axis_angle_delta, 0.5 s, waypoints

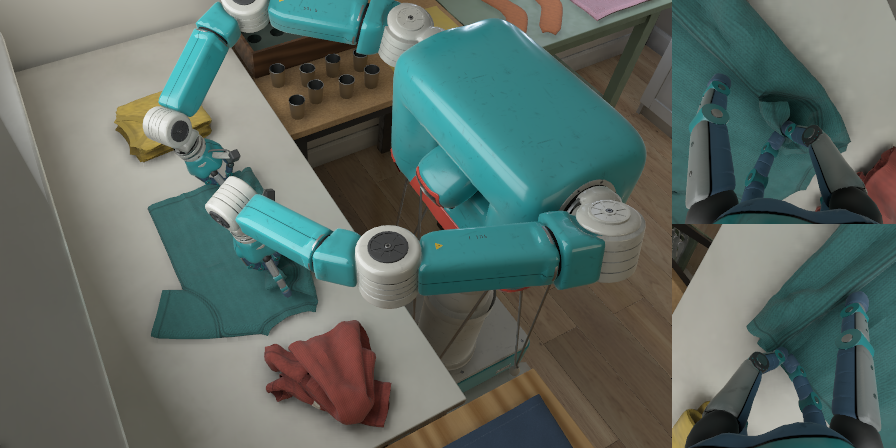R 436 -344 806, -44 -1 -90, 90 0 -44, 0, tips 0 -2 124, 83 0 119, 0 6 124, -76 0 122. L 444 -87 819, -24 -1 -97, -97 0 24, 0, tips 0 6 124, 75 0 122, 0 -7 123, -75 0 122. Base. Camera 644 559 1799, -29 -54 -79, -89 46 1

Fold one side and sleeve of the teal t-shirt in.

right position: 0.2 0.1 0.1; rotation: 0.07 -1.00 0.01 4.7; gripper: 2.7; thumb: 0.0 -2.0 0.0; index: 1.2 0.0 -0.9; middle: 0.0 1.6 0.0; ring: -1.9 0.0 -1.2
left position: 0.3 0.1 -0.1; rotation: 0.15 -0.99 -0.02 2.6; gripper: 2.8; thumb: 0.0 1.7 -0.1; index: 1.8 0.0 -1.2; middle: 0.0 -1.5 -0.1; ring: -1.9 0.0 -1.2
